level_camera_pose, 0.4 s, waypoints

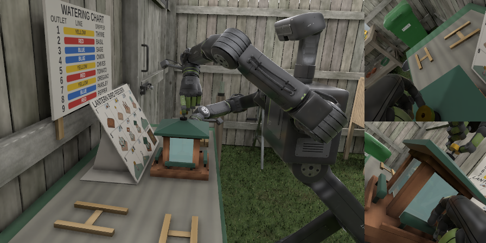R 29 403 1081, -24 81 -53, -34 -58 -74, 25, tips 16 20 107, 16 75 108, 6 43 74, -10 41 66, -21 39 60. L 18 239 976, -1 100 -1, 4 1 100, 14, tips 17 -26 107, 18 -66 108, 6 -45 63, -10 -42 56, -22 -41 51. Base. Camera 1271, 1 26 97, 100 -4 0
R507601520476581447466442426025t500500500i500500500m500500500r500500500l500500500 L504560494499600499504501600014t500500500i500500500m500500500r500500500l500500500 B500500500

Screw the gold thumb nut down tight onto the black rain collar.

R508603521477582449465443425010i501491500 L504560494499600499504501600000t500497498i501506497r500499500l501501500
